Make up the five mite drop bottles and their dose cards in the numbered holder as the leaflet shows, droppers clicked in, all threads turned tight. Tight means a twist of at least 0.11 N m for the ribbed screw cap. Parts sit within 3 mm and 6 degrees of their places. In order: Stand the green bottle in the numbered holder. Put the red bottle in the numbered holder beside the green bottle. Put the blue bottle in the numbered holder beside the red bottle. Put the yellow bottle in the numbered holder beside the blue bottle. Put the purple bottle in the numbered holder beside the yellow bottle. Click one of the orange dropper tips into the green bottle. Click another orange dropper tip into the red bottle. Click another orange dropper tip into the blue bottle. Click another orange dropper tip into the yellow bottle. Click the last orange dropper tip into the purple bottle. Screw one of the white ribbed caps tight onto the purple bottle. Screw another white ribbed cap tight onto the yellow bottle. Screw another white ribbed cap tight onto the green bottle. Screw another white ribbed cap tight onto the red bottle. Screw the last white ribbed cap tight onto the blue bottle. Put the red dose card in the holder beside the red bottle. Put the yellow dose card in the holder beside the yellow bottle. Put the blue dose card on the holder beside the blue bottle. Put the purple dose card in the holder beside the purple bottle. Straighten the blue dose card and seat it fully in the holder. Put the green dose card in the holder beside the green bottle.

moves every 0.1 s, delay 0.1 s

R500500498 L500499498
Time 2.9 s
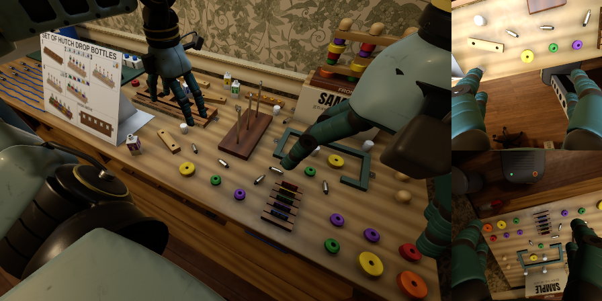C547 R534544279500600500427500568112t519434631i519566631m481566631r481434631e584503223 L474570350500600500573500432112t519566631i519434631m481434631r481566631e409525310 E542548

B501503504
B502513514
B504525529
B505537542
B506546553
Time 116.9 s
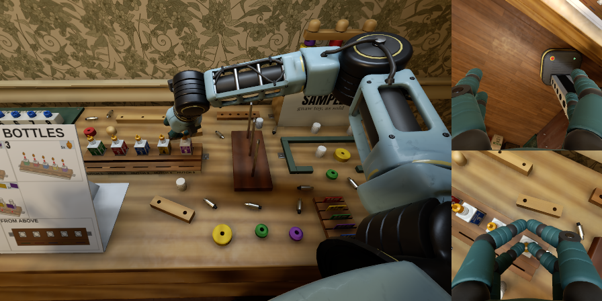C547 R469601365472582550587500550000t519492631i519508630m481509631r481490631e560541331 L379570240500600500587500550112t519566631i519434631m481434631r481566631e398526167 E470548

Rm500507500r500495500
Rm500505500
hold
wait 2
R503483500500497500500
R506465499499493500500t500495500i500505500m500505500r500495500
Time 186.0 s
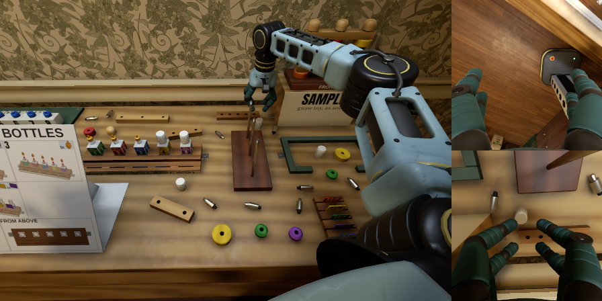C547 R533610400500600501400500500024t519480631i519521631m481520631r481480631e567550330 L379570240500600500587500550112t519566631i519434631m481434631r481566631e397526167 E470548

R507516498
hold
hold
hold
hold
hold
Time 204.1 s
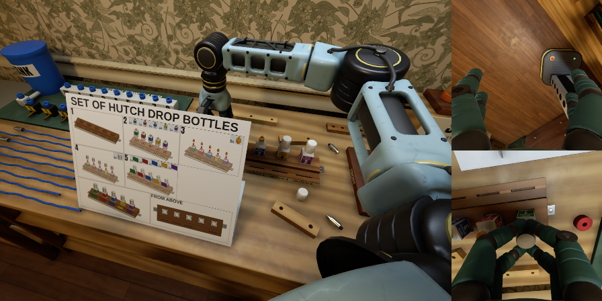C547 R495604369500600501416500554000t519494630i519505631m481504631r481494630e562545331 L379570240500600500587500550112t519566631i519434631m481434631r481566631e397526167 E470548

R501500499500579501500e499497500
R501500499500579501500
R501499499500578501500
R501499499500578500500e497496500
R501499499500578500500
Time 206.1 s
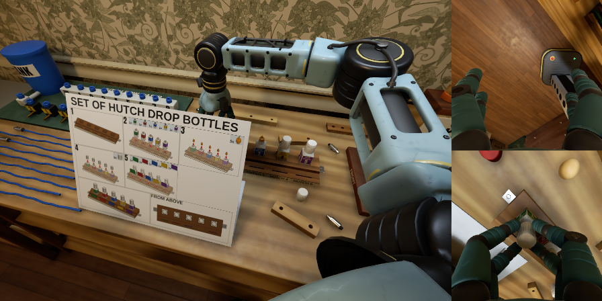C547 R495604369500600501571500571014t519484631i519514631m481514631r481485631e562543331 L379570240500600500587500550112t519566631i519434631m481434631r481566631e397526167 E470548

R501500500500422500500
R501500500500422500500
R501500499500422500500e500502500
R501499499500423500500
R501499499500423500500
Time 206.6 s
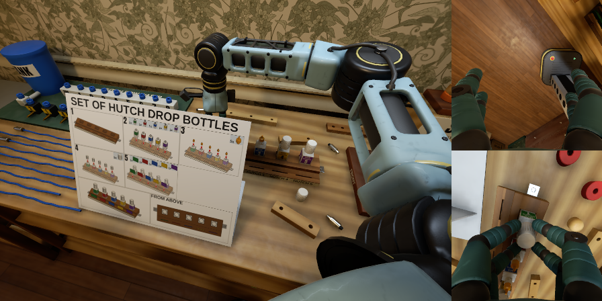C547 R495604369500600500475500597013t519486631i519515631m481514631r481485631e562544331 L379570240500600500587500550112t519566631i519434631m481434631r481566631e397526167 E470548

R501499499500423500500
R501500500500422500500e500503500
R501500500501422500500
R501500500501422500500
R501499499501423499500e499500500
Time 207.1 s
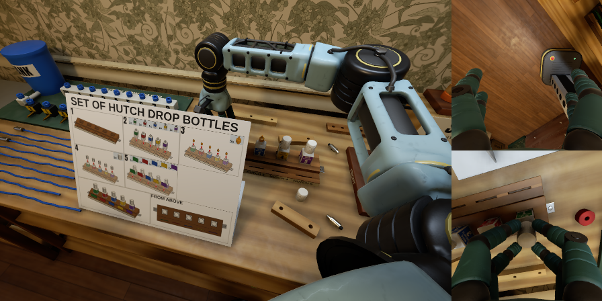C547 R495604369499600501404499527013t519486631i519515631m481514631r481485631e562546331 L379570240500600500587500550112t519566631i519434631m481434631r481566631e397526167 E470548

R501499499500423499500
R501499499500423499500
R501499499500423500500e498502501
R501500499500422500500
R501500499500422500500
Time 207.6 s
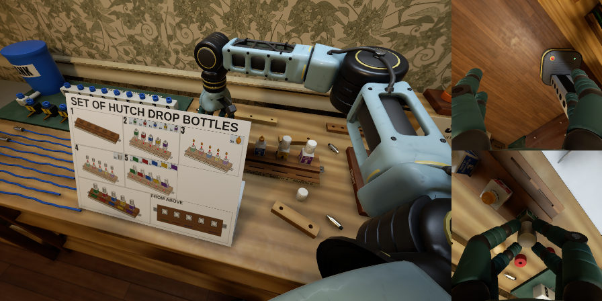C547 R495604369500600500428500431013t519486631i519515631m481514631r481485631e562547331 L379570240500600500587500550112t519566631i519434631m481434631r481566631e397526167 E470548

R501500499501422500500e498502501
R501499500501423500500
R501499500501423500500
R501499499501423500500t500504500i500495500m500495500r500505500e498501501
R501500499500423499500
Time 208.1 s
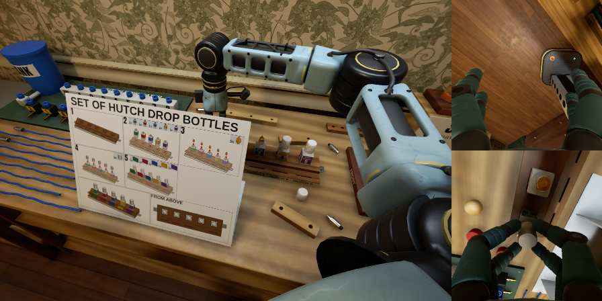C547 R495604369500600500523501403011t519486631i519514631m481514631r481486631e562548332 L379570240500600500587500550112t519566631i519434631m481434631r481566631e397526167 E470548

R501500499500426500500t500504500i500495500m500495500r500505500
R501500499500445500500t500504500i500495500m500495500r500505500
Rt500504500i500495500m500495500r500505500
Rt500504500i500495500m500495500r500505500
Rt500501500i500499500m500499500r500501500
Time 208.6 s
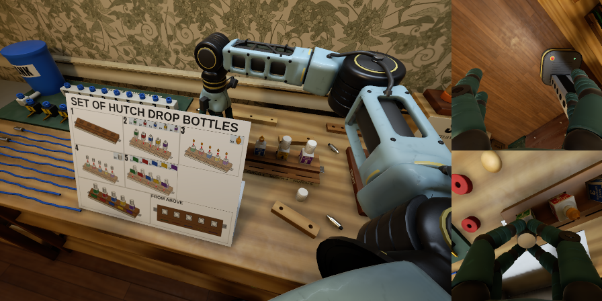C547 R495604369500600500579500439000t519492631i519507632m481507631r481492632e562548332 L379570240500600500587500550112t519566631i519434631m481434631r481566631e397527167 E470548

Rt500505498i500491496m500492496r500509496
Rt500510495i500483491m500484491r500517491
R501499500500504500500t500513492i500478487m500479487r500522487
R501499500500523500500t500514492i500478487m500478487r500522487e498496500
R501499500500545500500m500479488
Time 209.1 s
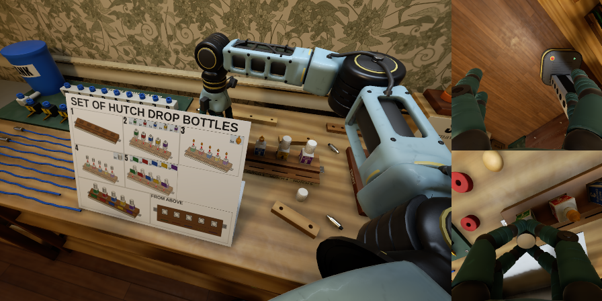C547 R495604369500600500576500435000t519494630i519505630m481505630r481494631e562548332 L379570240500600500587500550112t519566631i519434631m481434631r481566631e397527167 E470548

R501499500500564500500t500511495i500481490m500481490r500520490
R500499499500573500500t500513494i500479488m500479488r500522488e498498500
R501500499500576500500r500521488
R501500499500577500500e498496500
R501500499500578500500
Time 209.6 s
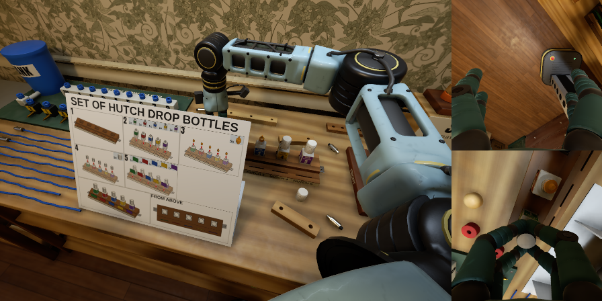C547 R495604369500600500495500400000t519494630i519505630m481505630r481495631e562547332 L379570240500600500587500550112t519566631i519434631m481434631r481566631e397526167 E470548

R501499499500578500500
R501499500500578500500e498497500
R501499500500578500500
R501500500500578500500
R501500499500578500500e498498500
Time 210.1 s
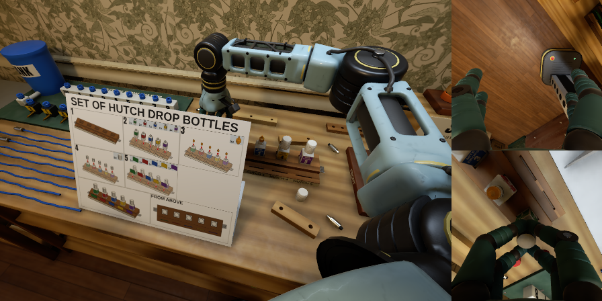C547 R495604369500600500411501454000t519494630i519505630m481505630r481495631e562546331 L379570240500600500587500550112t519566631i519434631m481434631r481566631e397527167 E470548

R501500499500578501500
R501499499500578501500
R501499499500578501500e499497500
R501500499500578500500
R501500499500578500500
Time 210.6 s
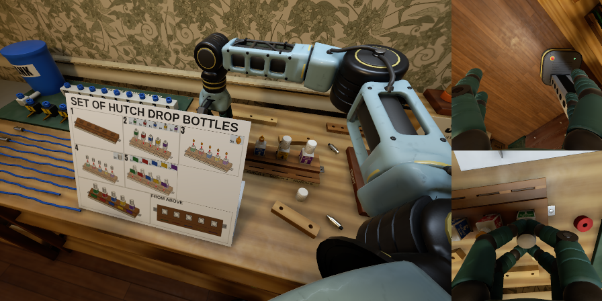C547 R495604369500600500416500554000t519494630i519505630m481505630r481495631e562545331 L379570240500600500587500550112t519566631i519434631m481434631r481566631e397526167 E470548

R501499500500578500500e497495500
R501499500501578500500
R501499500501578500500
R501500499501578500500
R501500499500578501500e499497500
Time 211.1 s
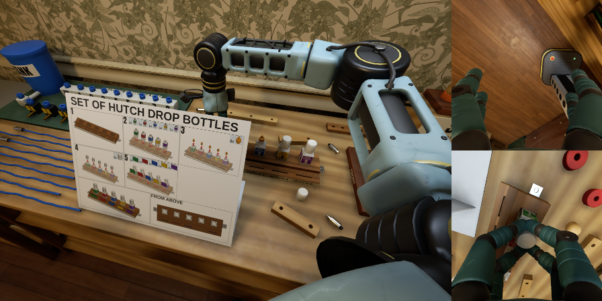C547 R495604369501600500504500600000t519494630i519505630m481505630r481495631e561544331 L379570240500600500587500550112t519566631i519434631m481434631r481566631e397526167 E470548

R501500499500578501500
R501499499500578501500
R501499499500578500500
R501499499500578500500e498496500
R501500499500578500500
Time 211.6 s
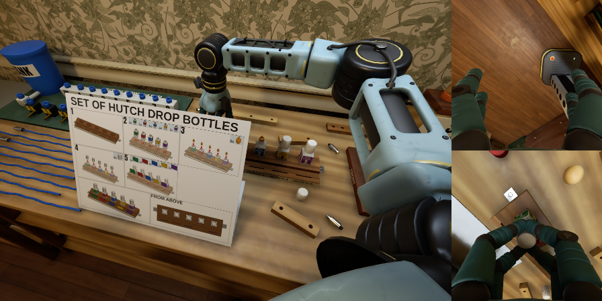C547 R495604369500600500589500546000t519494630i519505630m481505630r481495631e561543331 L379570240500600500587500550112t519566631i519434631m481434631r481566631e397527167 E470548

R501500499501574500500i500480488m500479488
R501500499501553500500t500507496i500487492m500486492r500513492
R501499500500525500500t500496500i500502498m500501498r500499498
R501499500500488500500t500489501i500512500m500511500r500488500
R501499500500458500500t500489501i500513501m500512501r500488501e498499500
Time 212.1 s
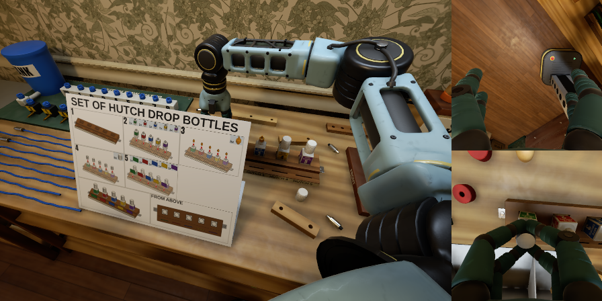C547 R495604369500600500599500488001t519490630i519507629m481508630r481492630e561543331 L379570240500600500587500550112t519566631i519434631m481434631r481566631e397527167 E470548

R501500499500438500500t500491501r500489501
R501500499500429500500t499494501r500493501
R501499499501426500500t499498500r500497500
R501499499501425501500r500499500e502502500
R502500499504426505500t500501500r500501500
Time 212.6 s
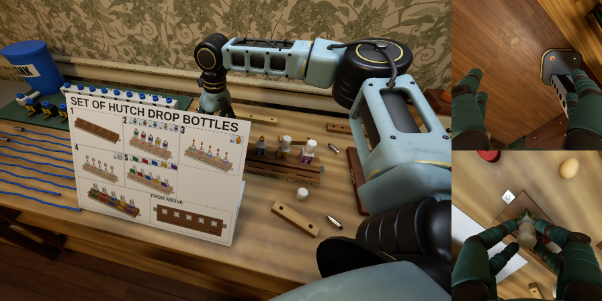C547 R495604369500600501572500570021t518481631i519518631m481517631r481481631e562544331 L379570240500600500587500550112t519566631i519434631m481434631r481566631e397527167 E470548

R502501499505426510500
R503501500504427515500
R503501500501427517500
R503501501498427518500e511513498
R502501502495427518500
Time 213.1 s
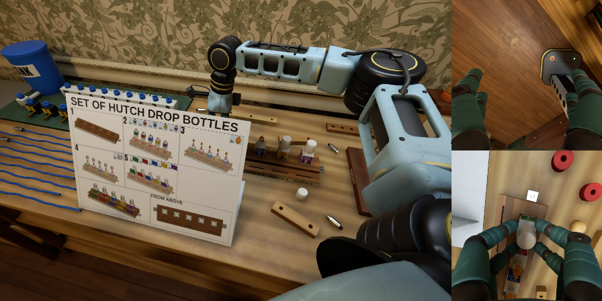C547 R495605369483598496482501598020t518482631i519518631m481518631r481482631e569548330 L379570240500600500587500550112t519566631i519434631m481434631r481566631e397527167 E470548

R501501503492427517500
R500501502489427515500t500506500i500496500m500495500r500505500
R499502502486427512500
R498502500485431509500t500506500i500496500m500495500r500505500
R498501498488449506500t500506500i500496500m500495500r500505500
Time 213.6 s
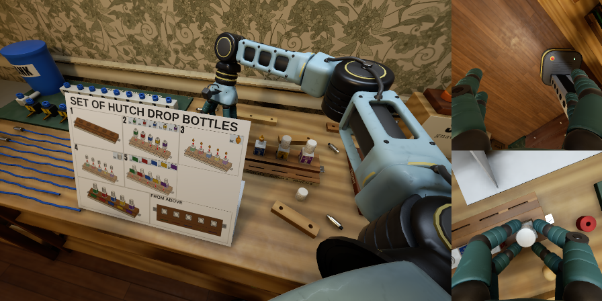C547 R495605370485591463408501540011t518487631i519515631m481513631r481486631e554553333 L379570240500600500587500550112t519566631i519434631m481434631r481566631e397526167 E470548

R499500497493470503500t500506500i500496500m500495500r500505500
Rt500506500i500496500m500495500r500505500
Rt500500499i500496501m500500499r500501500
Rt500503499i500499500m500497499r500503499
R501500499t500508496i500491496m500488495r500511495
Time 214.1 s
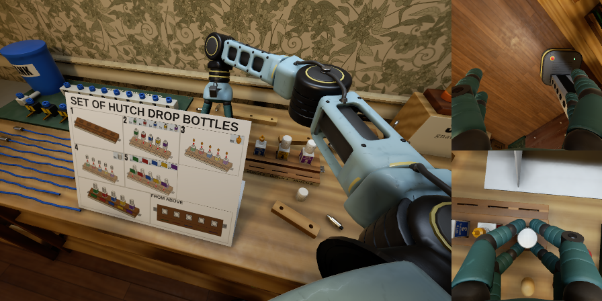C547 R495605369493589454401500515004t519491632i519511632m481512631r481489632e544554333 L379570240500600500587500550112t519566631i519434631m481434631r481566631e397526167 E470548

Rt500514494i500484491m500480491r500519491
Rt500516492i500479488m500476488r500523488
Rt500514493
hold
R501499497499510500500e509498501
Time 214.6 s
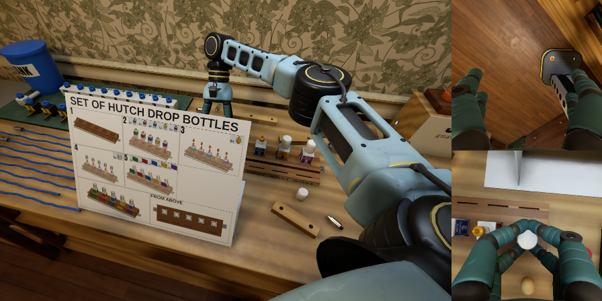C547 R495605370493589455401500515000t520497629i519507629m481509631r481491631e544554332 L379570240500600500587500550112t519566631i519434631m481434631r481566631e397526166 E470548

R501499496498527501500
R502500495498545501500
R503500495498556501500e563500496
R503499495498561501500e566500491
R502499495498562502500e563498487
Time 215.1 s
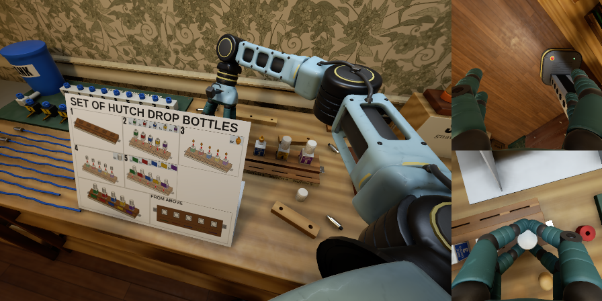C547 R495606369472590465422500562000t520497629i519507629m481509631r481491631e562553332 L379570240500600500587500550112t519566631i519434631m481434631r481566631e397527166 E470548

R501499495498563502500e557497483
R500499495498563503500e553497481
R500499495499562503500e545497481
R499499495499562503500e537496482
R498499495500562503500e527496486
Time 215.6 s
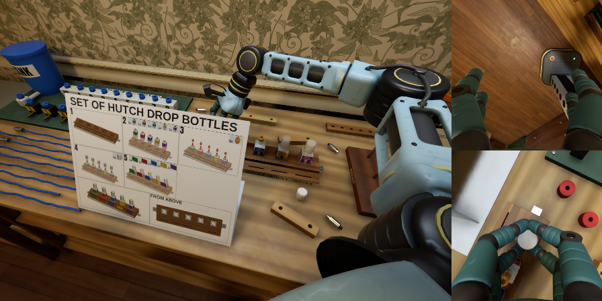C547 R495606369456590498494500600000t520498629i519507629m481509631r481491631e581552325 L379570241500600500587500550112t519566631i519434631m481434631r481566631e397527167 E470548

R497499496500562503500e518495490
R496499497501558503500e509496495
R496498498501551503500e499494500
R496498499501544503500
R496498500502541503500
